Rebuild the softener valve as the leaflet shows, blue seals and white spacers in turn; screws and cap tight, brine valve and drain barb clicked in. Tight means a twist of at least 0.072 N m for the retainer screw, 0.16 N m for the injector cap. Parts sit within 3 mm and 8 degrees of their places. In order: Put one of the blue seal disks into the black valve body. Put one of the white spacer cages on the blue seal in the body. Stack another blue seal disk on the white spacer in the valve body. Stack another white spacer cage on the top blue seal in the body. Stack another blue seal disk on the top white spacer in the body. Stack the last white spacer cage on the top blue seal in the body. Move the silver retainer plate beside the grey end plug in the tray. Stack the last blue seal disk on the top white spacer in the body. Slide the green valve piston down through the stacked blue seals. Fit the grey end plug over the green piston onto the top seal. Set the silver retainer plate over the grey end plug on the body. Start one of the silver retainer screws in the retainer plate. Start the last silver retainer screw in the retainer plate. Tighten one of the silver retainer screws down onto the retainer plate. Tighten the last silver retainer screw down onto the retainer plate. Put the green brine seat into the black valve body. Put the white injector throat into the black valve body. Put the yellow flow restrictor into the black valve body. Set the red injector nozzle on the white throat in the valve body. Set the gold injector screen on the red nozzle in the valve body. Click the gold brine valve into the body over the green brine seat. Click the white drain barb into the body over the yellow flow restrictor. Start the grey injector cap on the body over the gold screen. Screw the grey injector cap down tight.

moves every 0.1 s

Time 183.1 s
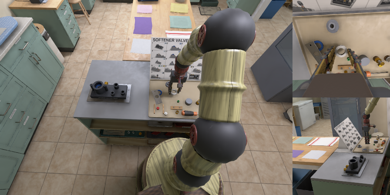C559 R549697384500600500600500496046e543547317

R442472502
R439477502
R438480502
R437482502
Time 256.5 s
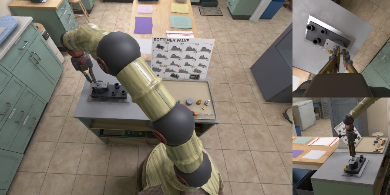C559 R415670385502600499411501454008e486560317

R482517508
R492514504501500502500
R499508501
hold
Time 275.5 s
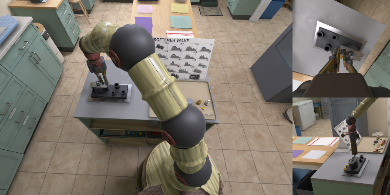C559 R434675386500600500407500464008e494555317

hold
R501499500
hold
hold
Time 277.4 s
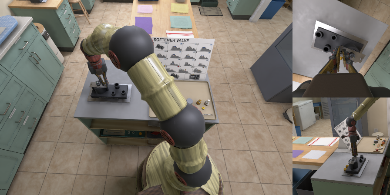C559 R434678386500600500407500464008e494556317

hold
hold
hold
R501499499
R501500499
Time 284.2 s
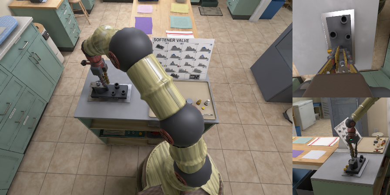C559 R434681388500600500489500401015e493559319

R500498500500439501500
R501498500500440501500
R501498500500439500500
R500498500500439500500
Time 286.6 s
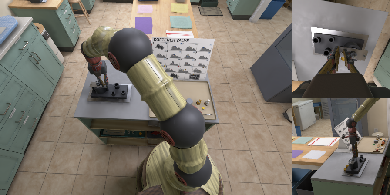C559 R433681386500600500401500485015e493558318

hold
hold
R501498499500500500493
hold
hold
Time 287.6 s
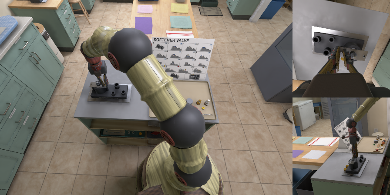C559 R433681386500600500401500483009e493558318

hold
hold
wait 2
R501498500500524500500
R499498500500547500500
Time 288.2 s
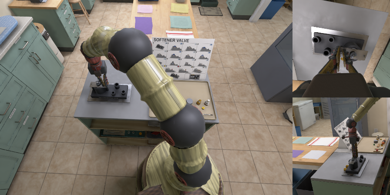C559 R433681386500600500400500493008e493558318

R499498500500560500500
R499498501500561500500
R499498501500561500500
R500498502500561500500
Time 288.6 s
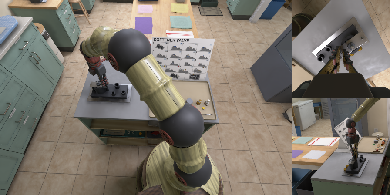C559 R432681387500600500428500569008e492559319

R500498502501561500500
R501498502501561500500
R502498503500561500500
R502498503500561500500
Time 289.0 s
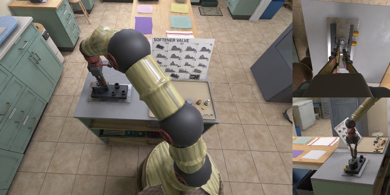C559 R431681388500600500504500600008e492559319

R503498503500561499500
R503498502500561499500
R504498502500561500500
R505498501501561500500
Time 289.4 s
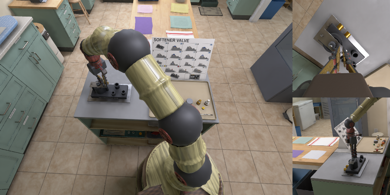C559 R432681389500600499578500563008e492560320

R505498501501561500500
R505498500501561500500
R505499499500560500500
R505499499500560499500
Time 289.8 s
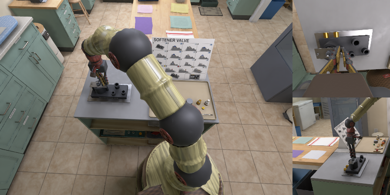C559 R433681390500600500599500484008e493560320

R505499498500561499500
R505499498500561499500
R504499497501561500500
R504499497501561500500
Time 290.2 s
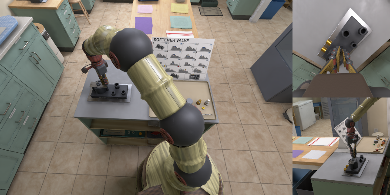C559 R434681389500600500553500415008e493559320

R503499496500561500500
R502499496500561500500
R501499496500561499500
R501499496500557499500
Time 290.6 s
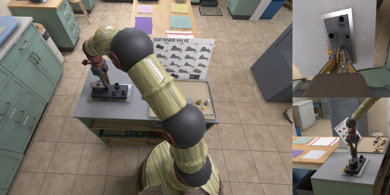C559 R434681388500600500472500404008e493558319

R501499498500537500500
R502499499500515500500
hold
Re494500504
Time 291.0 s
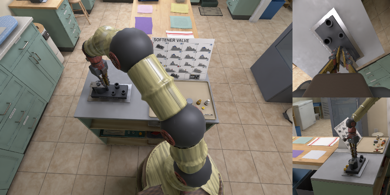C559 R434681387500600500442500419008e493558319

hold
hold
hold
R502498499500500500500
hold
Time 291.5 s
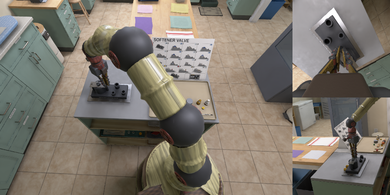C559 R434681387500600500442500419008e493558319

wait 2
R502498499500499500506
hold
R502498500501499500500
hold
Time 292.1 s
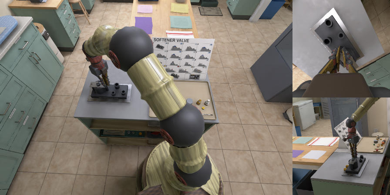C559 R434681387500600499441499419008e493558319

hold
hold
R500498500500491500500
R500497500500469500500
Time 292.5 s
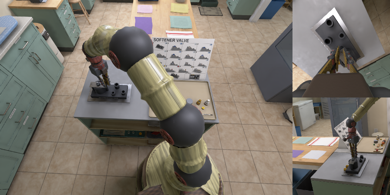C559 R434681387500600500442500418014e493558319

R500497501500450500500
R499497502500441500500
R499498501500439500500
R499498501500439500500
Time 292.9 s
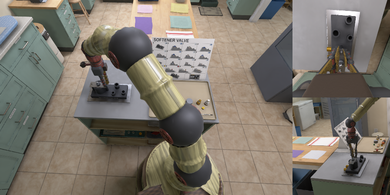C559 R434681388500600500517500401014e493558319

R501498500500439500500
R501498500500439500500
R501498499499439500500
R500498499499439500500
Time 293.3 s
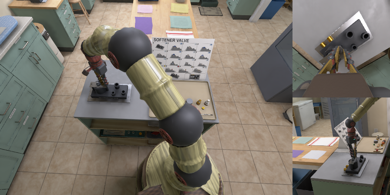C559 R433681388500600500585500447014e492559319

R500498500500440501500
R500499500500440501500
R501498499500439500500
R501498498500439500500
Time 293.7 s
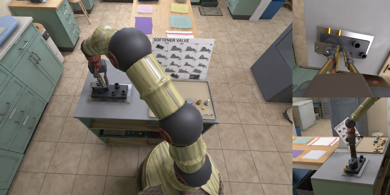C559 R433681388500600500596500528014e492559319

R501498498500439500500
R501498498500439500500
R501498499500439500500
R501498499500439500500
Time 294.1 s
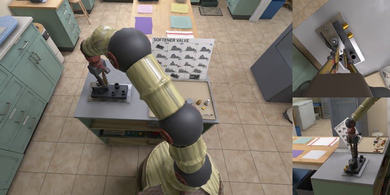C559 R433681388500600500542500591014e492559319

R501499498499439500500
R501498498499439500500
R502498498500440501500
R502498499500440501500
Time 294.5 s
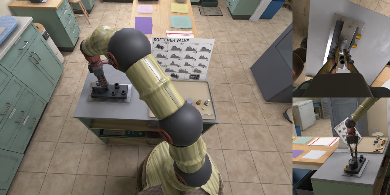C559 R433681388500600500460500592014e492559319

R503498498500439500500
R502498498500439500500
R502499496500439500500
R503499496500439501500
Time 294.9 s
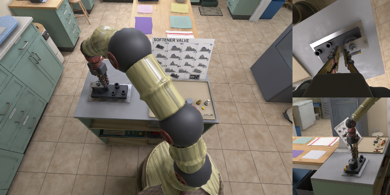C559 R433681387500600500405500531014e492559319

R503499497500448501500
R503498498500470500500
R502499499500489500500
R501498499
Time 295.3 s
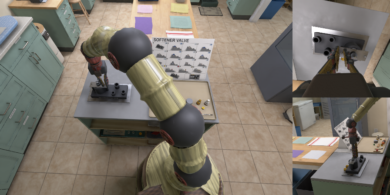C559 R433681386500600500401500483014e492558318

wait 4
R501498499
hold
hold
hold
R501498499500500500493
hold
hold
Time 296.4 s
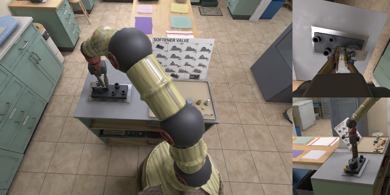C559 R433681386500600500401500483014e492558318

hold
hold
hold
hold
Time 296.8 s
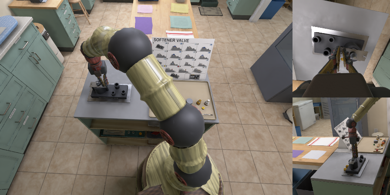C559 R433681386500600500401500483008e493558318

hold
hold
hold
R500498499500524500500
R499498500500547500500
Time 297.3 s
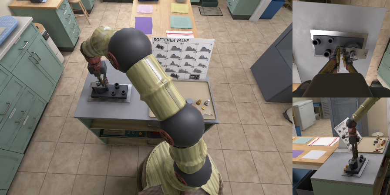C559 R433681386500600500400500503008e492558318

R498498500500560500500
R499498501501561500500
R499498501501561500500
R500498502500561500500
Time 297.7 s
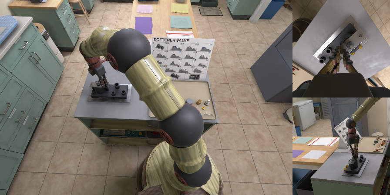C559 R432681387500600500428500570008e492559318

R500498502500561500500
R501498502500561500500
R502498502501561500500
R503498502500561500500
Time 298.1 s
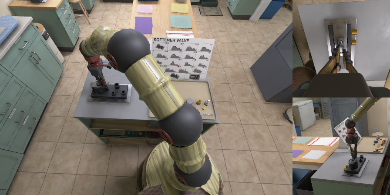C559 R431681388500600500515500599008e492559319

R503498502500561500500
R504498502500561500500
R504498501500560499500
R505498500500560499500
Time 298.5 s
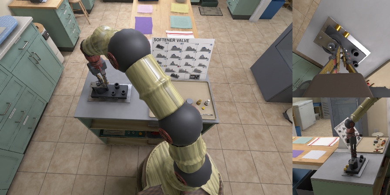C559 R432681389500600500578500563008e492560320

R505498500500561500500
R505498499500561500500
R505498498500561500500
R505498498500561499500
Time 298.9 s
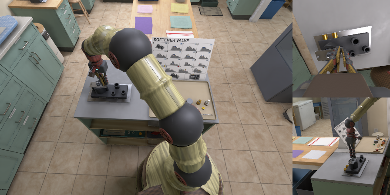C559 R433681389500600500596500473008e492560320

R504498497500561499500
R504498496500561500500
R503498496500561500500
R503498496500560500500
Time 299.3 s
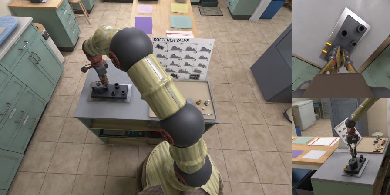C559 R434681388500600500544500410008e493559319

R502498496500560500500
R501498495500561500500
R501498496500561500500
R500498496500557500500
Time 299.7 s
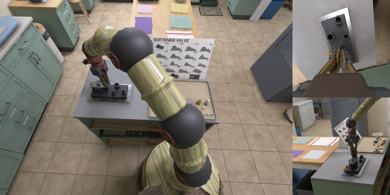C559 R434681387500600500472500404008e493558319

R500498497500537500500
R501498498500516500500
hold
hold
R501498499500499500507
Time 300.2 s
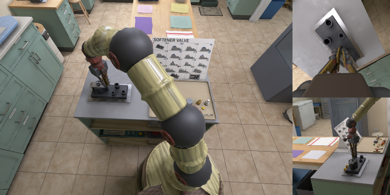C559 R434681387500600500442500419008e493558318

R501497499
hold
hold
hold
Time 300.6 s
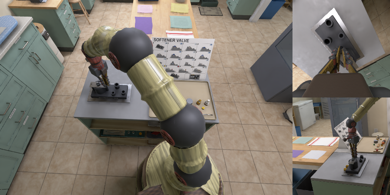C559 R434681387500600500442500418009e493558318

hold
R502498500500497500500
R501498502500477500500
R500498503500455500500
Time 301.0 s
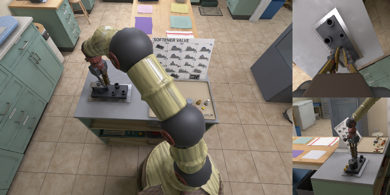C559 R434681387500600500452500413015e493558318

R499498502500442501500
R499497501500439501500
R500497500500439500500
R501498500500439500500
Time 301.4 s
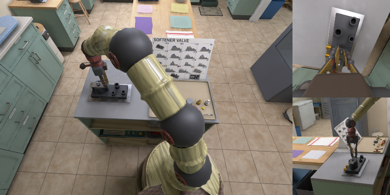C559 R433681388500600501531500405015e493559319

R501499500499439500500
R501498500499439500500
R500498500500439500500
R500498499500440501500
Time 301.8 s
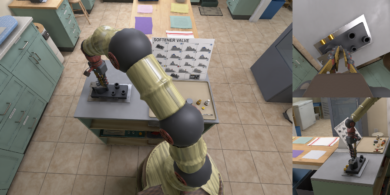C559 R433681388500600500592500461015e492559319

R500498499500440501500
R501498499500439500500
R501498499500439500500
R500498499500439500500
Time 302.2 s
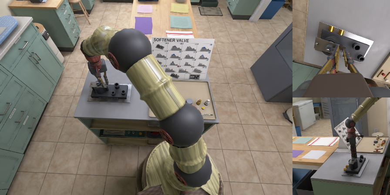C559 R433681388500600500591500542015e492559319

R500498499500439500500
R501498498500439500500
R502498498500439500500
R502498498500439501500
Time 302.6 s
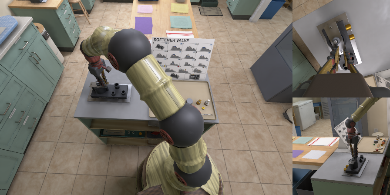C559 R432681388500600500528500596015e492559319

R502498498500439500500
R502498498500440500500
R501498498500440500500
R502498499499439500500
